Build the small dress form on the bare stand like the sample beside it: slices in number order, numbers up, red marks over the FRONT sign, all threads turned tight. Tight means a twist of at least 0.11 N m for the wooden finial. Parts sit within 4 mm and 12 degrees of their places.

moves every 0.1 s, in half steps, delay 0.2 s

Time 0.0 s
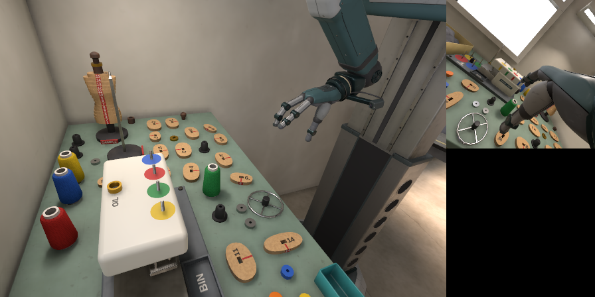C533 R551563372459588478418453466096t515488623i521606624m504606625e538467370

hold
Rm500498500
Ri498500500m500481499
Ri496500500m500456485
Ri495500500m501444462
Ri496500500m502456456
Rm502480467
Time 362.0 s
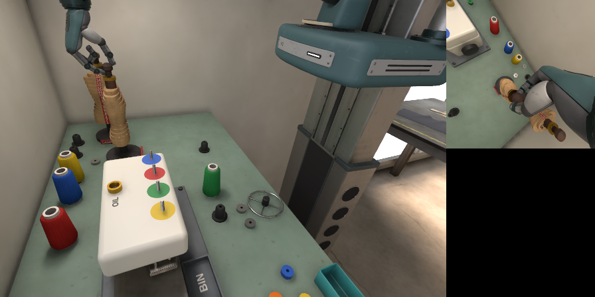C533 R423542410552580531431560459011t515528624i515565625m506544565e491437404

R505500514500612500500m500501499
R507500515500612500500
R509500513500612500500
R509500511500612500500
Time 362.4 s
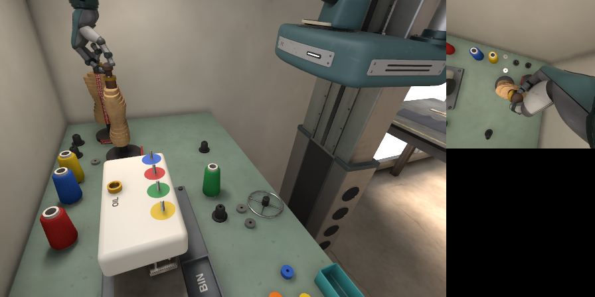C533 R423542411558580485423560520012t516528624i515565625m506544563e491436408

R511498509500612500500
R513498507500612500500
R516498505500612500500
R514500501500610500500t503505499i501493498
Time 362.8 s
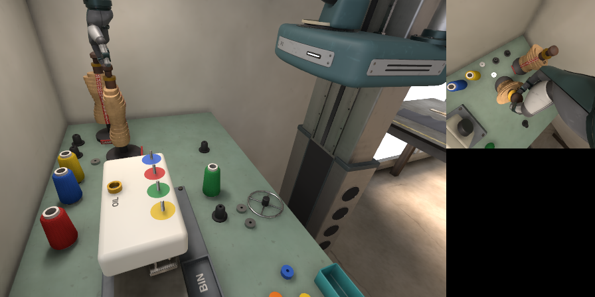C533 R424542411530580448461560570012t514528624i515565625m506545563e495432410

R512500497500610500500t503503499i500496499m500500501
R508500497500600500500t504503499i500496499m500500502
R506500497500580500500t504505499i500494499
R504498496500554500500t502503500i501497500m500500501
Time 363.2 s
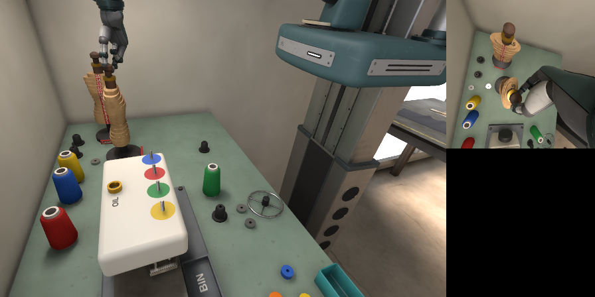C533 R425541412482580442523560577012t513528624i515565625m506545563e499426409

Rt499501500i501500500m500500499
R500500500500502498500t498498500i500502500
R498500502500488498500t499496500i500504500
R498502502500478500500t500494500i500506499m500500502
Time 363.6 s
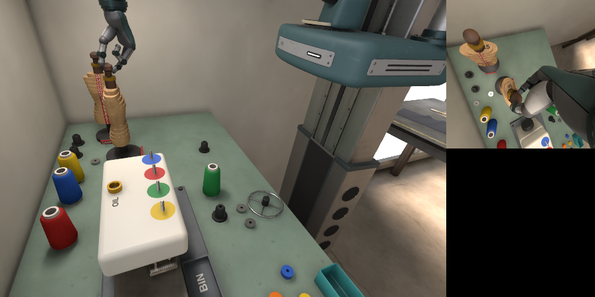C533 R425541411461580454551560561013t514527624i516565626m506545564e500424407

R498502502500470500500t501495500m500499506
R498500502500468500500t502505501i500494500m500499511
R496500502500472500500t502505500i500497500
R498500500500482500500t501506500i499496500
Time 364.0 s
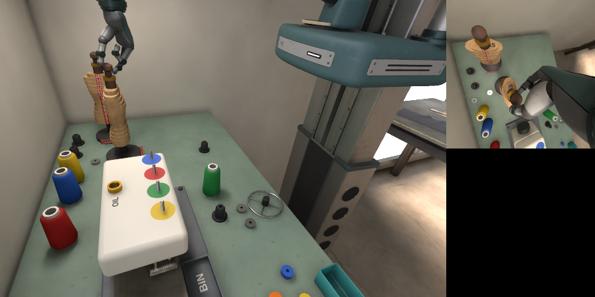C533 R425542412468580449543560568020t513522624i516571625m506544565e500425408

R498500500500492500500t501501500i500495500
Ri500496500
Ri500495500
Rt500504499i500497499
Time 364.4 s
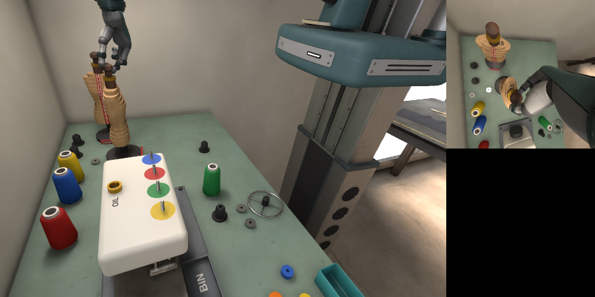C533 R425542411476580445533560573014t515526624i515566625m506544574e499426408

Rt501509498i501494498m500500498
Rt501512497i502491497m500500497
R500498498
Rt501511497i501490497m500500497
Rm500500497
Rt501510498i501489497m500500497
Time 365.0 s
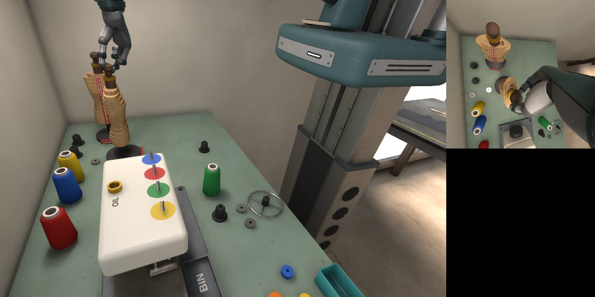C533 R425542411475580445533560573011t515528624i516565625m506544572e499426408

hold
Rt501512497i502487496m500500497
R500500500t502520494i503480493m500500497
Rt502523493i504477492m500500497
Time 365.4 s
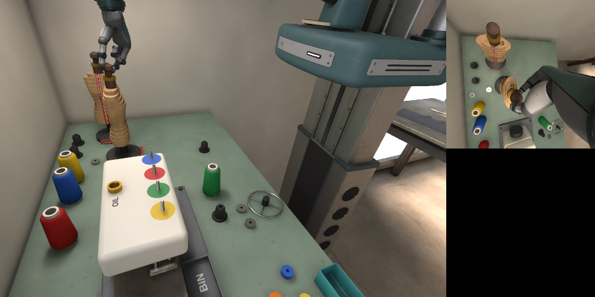C533 R425542411475580445533560573011t515528624i515565625m507544569e499426408

R500502500m500500497
R500502500500502500500
R500502500500508500500t503523492i504477491m500501498
R500504500500518500500
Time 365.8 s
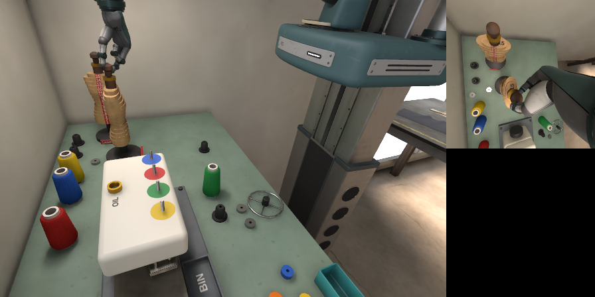C533 R425542411475580445533560573010t515529624i515564625m507544565e499426408

R502502498500528500500
R502502498500536500500
R502502496500540500500
R504502496500542498500
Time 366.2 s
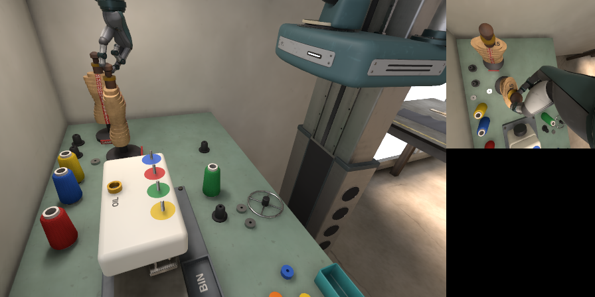C533 R425542411469580448541560569011t513529624i516564625m507545563e500425408

R504502496500542498500
R504502496500540500500t508523492
R504502496500540500500
R502502494500540498500
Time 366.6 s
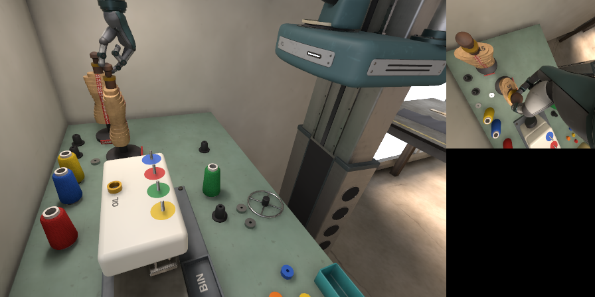C533 R425542411455580460559560554010t511529624i517564625m507545563e500425406

R502502494500540498500
R502502494500540498500t510523493i502478492m500500499
R502502496500534500500
R500502498500526500500t512523493
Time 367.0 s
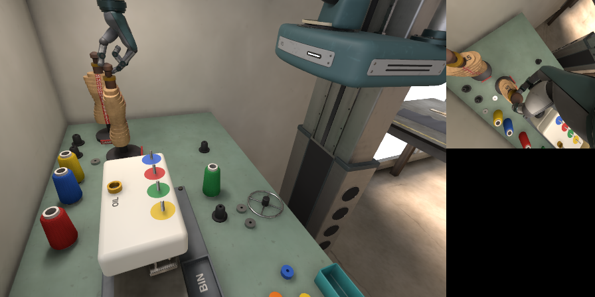C533 R425542411446580474572560535010t510529624i517563625m507545563e500424405

R498502498500514498500
R498502500500506498500
R498502500
Rt513524492i503479492
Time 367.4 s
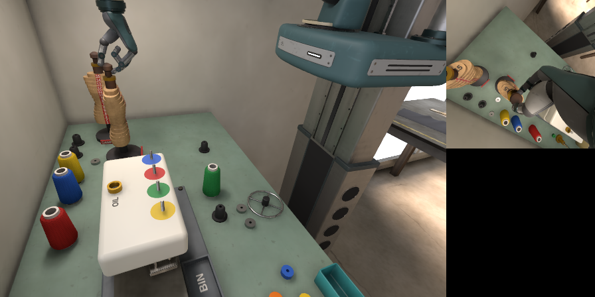C533 R425542411442580484577560521010t510529624i515563625m507545562e501424404

Rt510518495i502484495
Rt504506499i501495499
Rt499499500i500501500
Rt499497500i500503500
Rt500495500i500505500
Rt503491500i500510500m500499505
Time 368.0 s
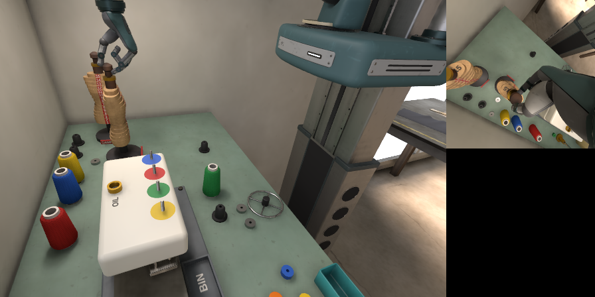C533 R425542410442580485577560521012t510528624i515564625m507545562e501424404

Rt505491500m500499506
Rt504495500i500505500
Rt503499500i500503500m500500506
Rm500500506
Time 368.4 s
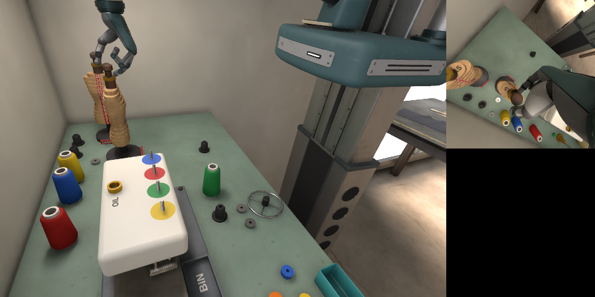C533 R425542411442580485577560520023t512520624i515572625m507544566e500424404

Ri500503500
hold
hold
R500500500m500500501
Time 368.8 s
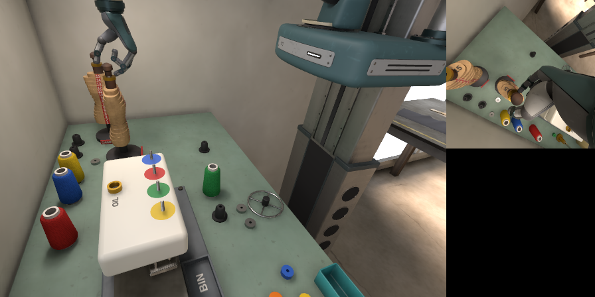C533 R425542411442580485577560521025t515519624i515573625m507544573e500424404

R500498500500496500500t500504500i500496500m499500500
R500496504500474500500t500502500i500497500m500500501
R497496508500448500500t500504500i500497500m499500500
R495498510500418500500t500499500i500501500m500500501
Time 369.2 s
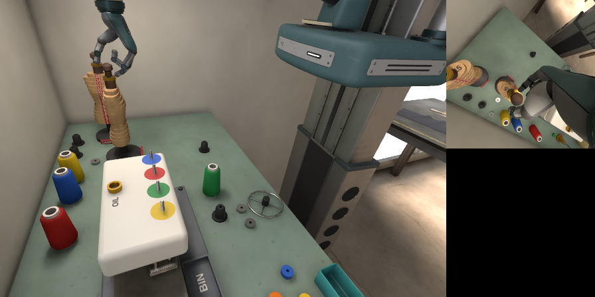C533 R425542411442580484577560521025t515519624i515575625m506544574e500424404

R493500509500398500500t500503500i500497500m500500499
R493500507500406500500t500503500i500496500m500500501
R494500503500428500500
R496502500500460500500t500503500i500496500m500500501
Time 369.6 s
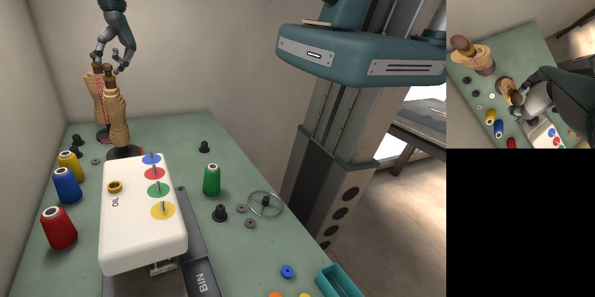C533 R425541411459580456555560558022t515522624i515573625m506544574e500425407

Rt500503500i500496500
R500500500500498502500t500503500i500496500
Rt500503500i500496500
R500498500500500500500t500503500i499500500
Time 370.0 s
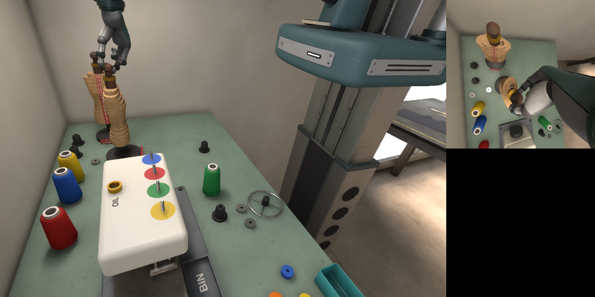C533 R424542411476580445533560573015t515525624i516568625m506543575e499426408

Rt500501500i500497499m500500499
Rt500505499i500493498m500500498
Rt501509498i502488497m500500497
R500500500t502517495i503482494m500500497
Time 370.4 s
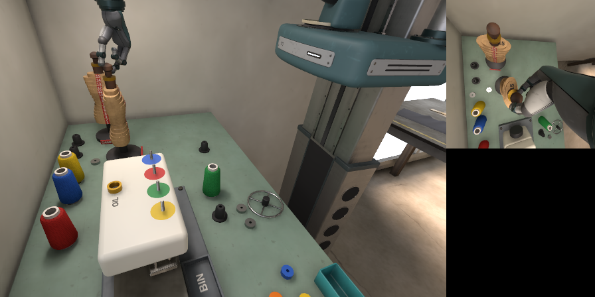C533 R425541411476580445533560573013t515527624i515567626m506543575e499426408

Rt502521493i504478492m500500497
R500502500m500500497
Rt502521493i503478492m500500497
R500504500500508500500m500500497
R500504500500518500500m500500497
R502502498500530500500
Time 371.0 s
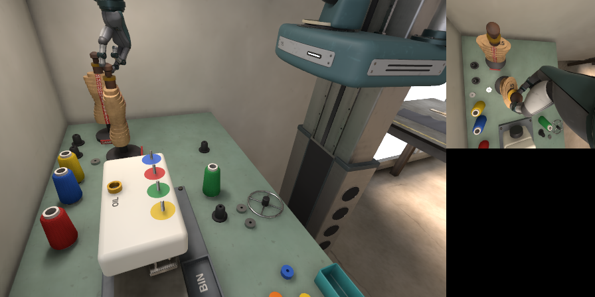C533 R425542411475580445533560573010t515529624i516564625m506544569e499426408

R502502496500538500500t503522493m500500497
R504502496500540500500
R504502496500540498500
R504502494500540498500t507522493m500501498
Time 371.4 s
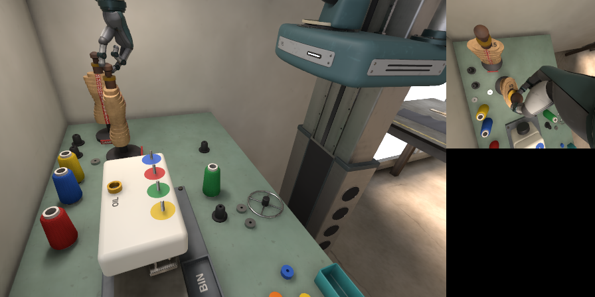C533 R425542411465580451546560565010t512529624i516564625m506544566e500425407

R504502494500540498500
R504502494500540500500
R504502494500542500500t511522493
R502502494500542498500
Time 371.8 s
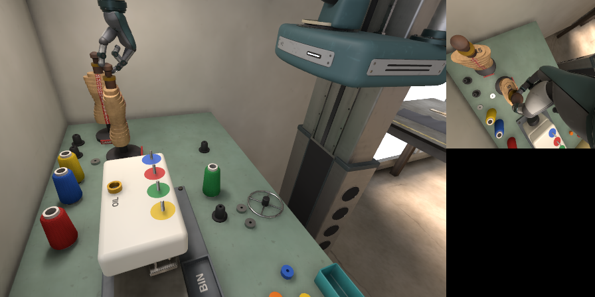C533 R425542411453580462562560550010t509529623i516564625m506545564e500425406

R500502494500540498500
R500502496500534498500
R498502498500526500500t513521493
R498502500500514500500
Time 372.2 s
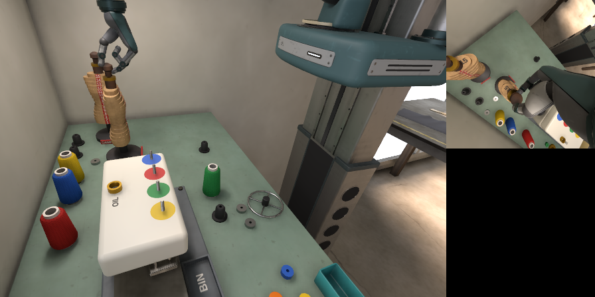C533 R425542411444580477574560530009t509530623i516563625m506545563e501424405

R498502502500506498500
hold
hold
R500500502500500500500
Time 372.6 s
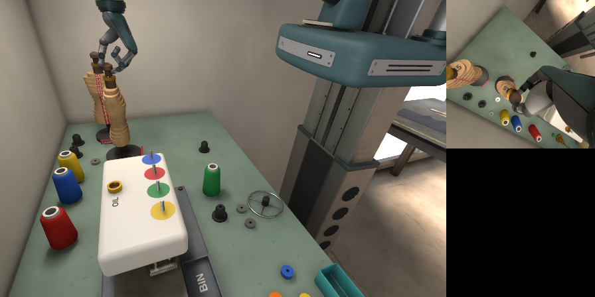C533 R425542410442580484577560521009t511530623i516563625m506545563e501424404

Rt512522493i502481493
hold
hold
hold
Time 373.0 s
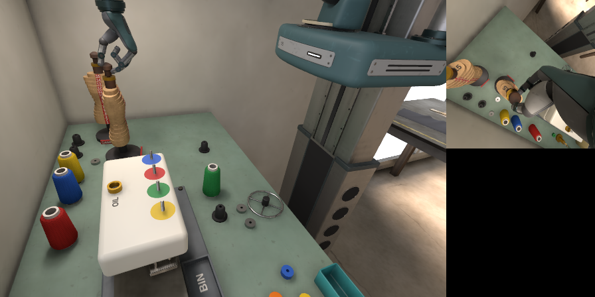C533 R425542410441579484577561521009t513530623i516563625m506545563e501424404

Rt507514496i502488496
R500502504t501503499i500497499
R498504506t500498500i500502500
Rt500497500i500504500
Rt502494500i500507500m500500501
Rt503492500i500510500m500500502
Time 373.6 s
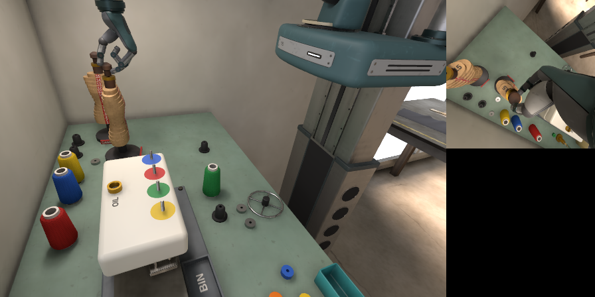C533 R425542410442580484577561521012t512527623i515563625m507545563e501424404

Rt504492501i500508501m500498507
Rt502496501m500498508
Rt501500501m500499507
Rm500501505
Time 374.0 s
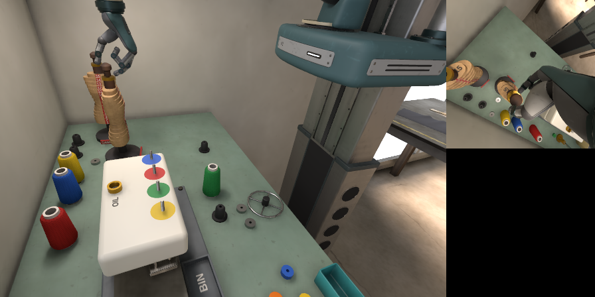C533 R425542411442580484577560521024t515519624i515573625m507544566e500424404

hold
hold
R500472500t500493500i500507500
R502444500t500481500i500519500
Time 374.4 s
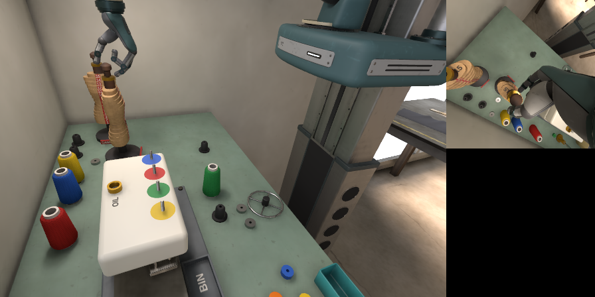C533 R425542411442580484577560521025t516519625i515574626m507544573e500424404

R512426499t500481500i500519500
R526426498
R547434496
R565450495
